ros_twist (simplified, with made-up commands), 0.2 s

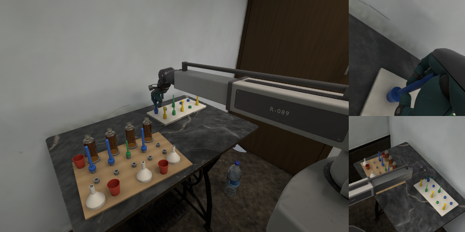R 875 167 59, -7 1 -100, 100 7 -6, 0, tips 17 35 104, 19 58 102, 7 33 70, -8 28 65, -17 31 56. Base. Camera 14 493 499, 78 -40 -48, -45 -89 1

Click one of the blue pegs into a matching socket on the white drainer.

twist: {linear: {x: 0.000, y: -0.001, z: 0.009}, angular: {x: 0.00, y: 0.00, z: 0.00}}
gripper: {position: 0.003}
thumb: {thumb_x: 0.000, thumb_y: -0.030, thumb_z: 0.001}
index: {index_x: -0.001, index_y: 0.036, index_z: 0.010}
middle: {middle_x: 0.000, middle_y: 0.002, middle_z: 0.020}
ring: {ring_x: 0.000, ring_y: 0.000, ring_z: 0.021}
little: {little_x: 0.001, little_y: -0.008, little_z: 0.019}
cmd_vel: {linear: {x: 0.000, y: 0.000}, angular: {z: 0.00}}
